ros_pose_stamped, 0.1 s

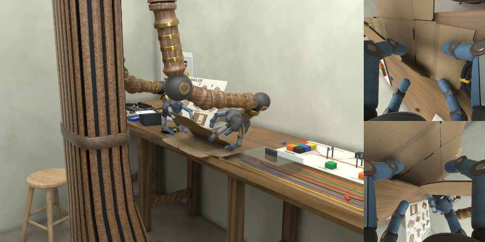R 471 -86 75, -25 70 -66, -22 63 75, 107, tips 0 -65 179, 64 0 179, 2 61 179, -65 0 179. L 458 248 50, 1 -75 -67, -71 46 -53, 98, tips 0 58 178, 57 -2 179, 0 -60 179, -60 0 179. Base. Camera -650 -1582 594, 51 83 -23, 85 -52 -1
right_pose: {position: {x: 0.4715, y: -0.0857, z: 0.0749}, orientation: {x: 0.154, y: -0.899, z: -0.403, w: 0.071}}
right_gripper: {position: 0.1067}
right_thumb: {thumb_x: 0.0000, thumb_y: -0.0652, thumb_z: 0.1791}
right_index: {index_x: 0.0645, index_y: 0.0000, index_z: 0.1792}
right_middle: {middle_x: 0.0017, middle_y: 0.0611, middle_z: 0.1793}
right_ring: {ring_x: -0.0649, ring_y: -0.0003, ring_z: 0.1793}
left_pose: {position: {x: 0.4582, y: 0.2477, z: 0.0495}, orientation: {x: 0.354, y: -0.841, z: 0.378, w: 0.156}}
left_gripper: {position: 0.0983}
left_thumb: {thumb_x: 0.0000, thumb_y: 0.0581, thumb_z: 0.1783}
left_index: {index_x: 0.0569, index_y: -0.0016, index_z: 0.1787}
left_middle: {middle_x: -0.0001, middle_y: -0.0598, middle_z: 0.1791}
left_ring: {ring_x: -0.0596, ring_y: -0.0003, ring_z: 0.1789}
base: {forward: 0.0000, left: 0.0000, turn_left: 0.000}

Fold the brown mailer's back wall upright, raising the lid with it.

right_pose: {position: {x: 0.4711, y: -0.0808, z: 0.0848}, orientation: {x: 0.054, y: -0.880, z: -0.462, w: 0.098}}
right_gripper: {position: 0.1097}
right_thumb: {thumb_x: 0.0000, thumb_y: -0.0651, thumb_z: 0.1790}
right_index: {index_x: 0.0649, index_y: 0.0000, index_z: 0.1793}
right_middle: {middle_x: 0.0007, middle_y: 0.0635, middle_z: 0.1793}
right_ring: {ring_x: -0.0648, ring_y: -0.0004, ring_z: 0.1794}
left_pose: {position: {x: 0.4574, y: 0.2470, z: 0.0424}, orientation: {x: 0.353, y: -0.842, z: 0.378, w: 0.154}}
left_gripper: {position: 0.1152}
left_thumb: {thumb_x: 0.0000, thumb_y: 0.0751, thumb_z: 0.1793}
left_index: {index_x: 0.0638, index_y: -0.0025, index_z: 0.1787}
left_middle: {middle_x: -0.0001, middle_y: -0.0601, middle_z: 0.1792}
left_ring: {ring_x: -0.0737, ring_y: 0.0029, ring_z: 0.1805}
base: {forward: 0.0000, left: -0.0001, turn_left: 0.000}
